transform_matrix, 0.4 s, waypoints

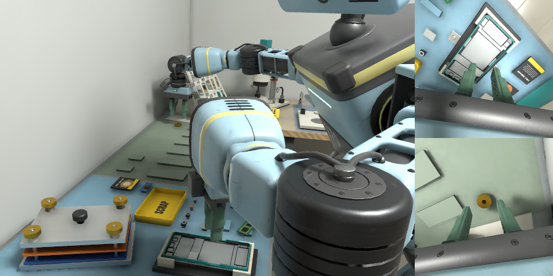R 542 -645 812, 0 1 -100, 92 -39 0, 44. L 395 199 850, -1 0 -100, -29 96 0, 27. Base. Camera 409 729 1221, 1 -94 -35, -100 -2 3
right matrix: 0.386 0.923 0.001 0.542 0.922 -0.386 0.009 -0.645 0.009 -0.003 -1.000 0.812; gripper: 0.044
left matrix: -0.958 -0.286 -0.006 0.395 -0.286 0.958 -0.002 0.199 0.007 0.000 -1.000 0.850; gripper: 0.027
base: 0.000 0.000 0.000

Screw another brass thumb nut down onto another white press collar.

right matrix: 0.387 0.922 0.001 0.543 0.922 -0.387 0.009 -0.646 0.008 -0.002 -1.000 0.775
left matrix: -0.958 -0.286 -0.006 0.395 -0.286 0.958 -0.002 0.200 0.007 0.000 -1.000 0.850
